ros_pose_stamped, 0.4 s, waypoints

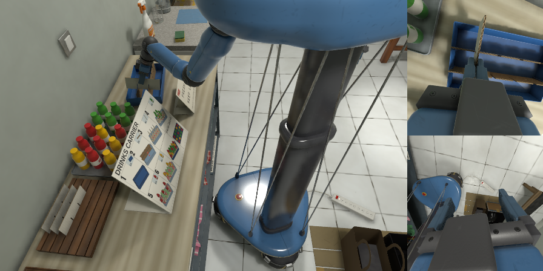R 321 -495 929, 0 0 -100, 0 -100 0, 94. L 560 538 916, 9 41 -91, 98 -22 0, 6. Base. Camera -616 443 1761, 64 -11 -76, -25 -96 -7
right_pose: {position: {x: 0.3205, y: -0.4945, z: 0.9293}, orientation: {x: 1.000, y: 0.000, z: -0.001, w: 0.000}}
right_gripper: {position: 0.0940}
left_pose: {position: {x: 0.5601, y: 0.5377, z: 0.9158}, orientation: {x: -0.763, y: -0.610, z: -0.167, w: 0.135}}
left_gripper: {position: 0.0063}
base: {forward: 0.0000, left: 0.0000, turn_left: 0.000}

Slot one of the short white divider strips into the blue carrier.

right_pose: {position: {x: 0.3208, y: -0.4946, z: 0.9290}, orientation: {x: 1.000, y: 0.000, z: -0.001, w: 0.000}}
left_pose: {position: {x: 0.5595, y: 0.5406, z: 0.8978}, orientation: {x: -0.772, y: -0.616, z: -0.121, w: 0.099}}
left_gripper: {position: 0.0000}
base: {forward: -0.0001, left: 0.0000, turn_left: 0.000}
